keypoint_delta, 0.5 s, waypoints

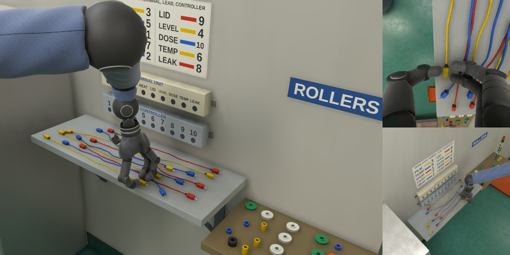R -130 689 1013, 16 99 -1, 58 -9 81, 17, tips 0 -20 159, 15 19 160, -15 19 160. Base. Camera 697, 2 43 90, 100 -5 0

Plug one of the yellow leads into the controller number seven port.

R500507501t500500500i500500500m500500500 B500500500
